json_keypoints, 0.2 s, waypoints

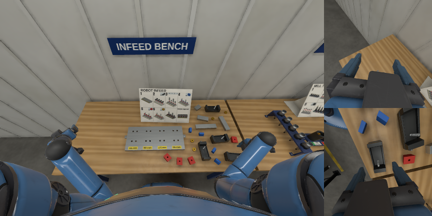R 324 -526 126, 0 0 -100, 99 -11 0, 80. L 392 507 325, 59 55 -60, 71 -70 5, 94. Base. Camera 104 -3 911, 61 -2 -79, -3 -100 0
{"right": {"points": [324.2, -525.5, 246.1, 274.4, -520.4, 126.2, 373.8, -531.3, 126.1]}, "left": {"points": [322.2, 441.2, 396.9, 432.9, 467.0, 328.1, 351.9, 547.0, 322.2]}, "base": [0.0, 0.0, 0.000]}

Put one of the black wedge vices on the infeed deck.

{"right": {"points": [323.3, -526.5, 229.8, 273.4, -520.8, 109.9, 372.7, -532.6, 109.7]}, "left": {"points": [322.5, 441.5, 396.7, 433.2, 467.3, 327.8, 352.2, 547.3, 322.0]}, "base": [-0.1, -0.1, 0.000]}
